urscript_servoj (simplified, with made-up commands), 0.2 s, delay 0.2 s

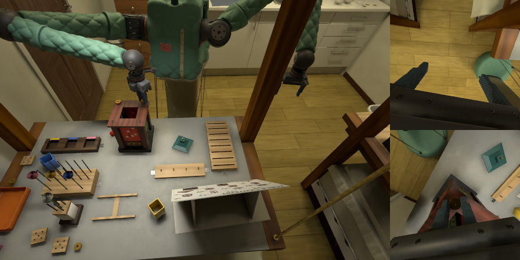R joints 113 45 -106 139 -82 76 -55, 493 -97 246, 5 5 -100, 55 83 6, 24. L joints 33 136 -63 135 107 -51 3, 289 659 204, 0 0 -100, 0 -100 0, 110. Torso joints 650. Base. Camera 1212 206 937, -63 -4 -78, -10 99 3
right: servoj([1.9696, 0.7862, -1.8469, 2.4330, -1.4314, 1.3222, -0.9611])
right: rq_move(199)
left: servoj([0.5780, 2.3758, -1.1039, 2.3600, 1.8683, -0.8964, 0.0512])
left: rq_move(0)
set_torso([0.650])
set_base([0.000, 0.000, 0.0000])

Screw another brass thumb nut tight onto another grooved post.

right: servoj([1.9672, 0.7878, -1.8450, 2.4324, -1.4228, 1.3200, -0.9641])
right: rq_move(164)
set_base([0.000, 0.000, 0.0001])
